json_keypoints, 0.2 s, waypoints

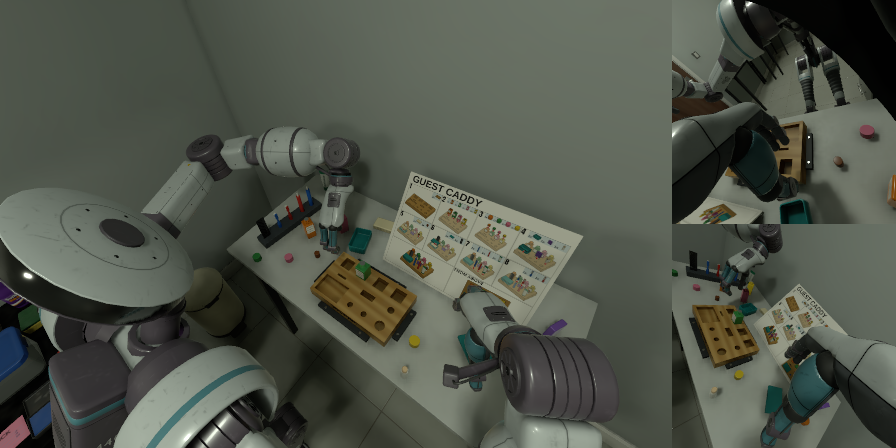R 494 -453 1035, 0 1 -100, 83 56 0, 119, tips 21 -14 152, 30 130 154, 6 130 155. L 604 -14 928, 0 1 -100, 89 45 1, 59, tips 21 -18 153, 34 -98 155, 9 -97 155. Camera 221 -455 1634, 45 50 -74, 63 -76 -13
{"right": {"points": [493.9, -453.8, 1154.6, 435.9, -491.4, 1034.4, 551.4, -414.0, 1034.9], "thumb": [21.3, -13.6, 151.9], "index": [29.9, 129.6, 153.6], "middle": [5.8, 130.3, 154.5]}, "left": {"points": [603.2, -14.5, 1048.1, 639.2, 4.2, 928.4, 568.3, -31.5, 927.8], "thumb": [21.5, -17.7, 153.1], "index": [33.9, -97.6, 154.9], "middle": [9.1, -97.4, 154.5]}}

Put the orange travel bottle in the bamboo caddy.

{"right": {"points": [493.6, -453.9, 1154.5, 435.4, -491.8, 1034.4, 550.9, -414.4, 1034.5], "thumb": [21.2, -13.5, 151.9], "index": [30.0, 129.5, 153.6]}, "left": {"points": [613.7, 50.7, 1046.0, 642.8, 77.9, 926.2, 585.0, 24.6, 925.9], "thumb": [21.5, -18.2, 153.1], "index": [33.9, -97.8, 154.9], "middle": [9.1, -97.5, 154.5]}}
